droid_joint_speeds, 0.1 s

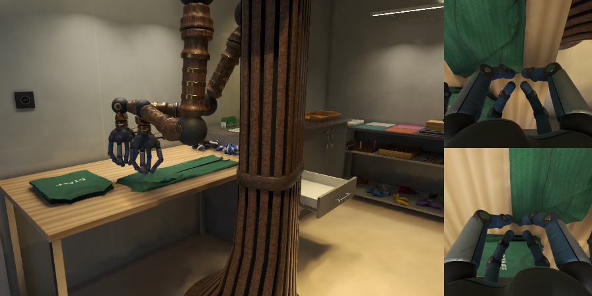R joints -20 21 -5 74 1 -95 -91, 648 -4 899, 0 0 -100, -43 90 0, 36, tips 0 -28 178, 26 0 178, 0 28 178, -26 0 178. L joints -66 -7 37 106 4 -101 55, 456 65 899, 0 0 -100, -91 -42 0, 26, tips 0 24 176, 22 0 175, 0 -21 175, -21 0 175. Torso joints 615. Base. Camera -429 1182 1319, 40 -89 -22, -91 -41 0

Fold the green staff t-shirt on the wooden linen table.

[-0.01, 0.02, 0.00, -0.08, 0.00, 0.06, 0.02, 0.80, 0.000, 0.000, 0.000, 0.000, 0.000, 0.000, 0.000, 0.000, 0.000, 0.000, 0.000, 0.000, 0.01, 0.00, 0.00, -0.07, 0.00, 0.07, -0.02, 0.80, 0.000, 0.000, 0.000, 0.000, 0.000, 0.000, 0.000, 0.000, 0.000, 0.000, 0.000, 0.000, -0.001, 0.000, 0.000, 0.00]
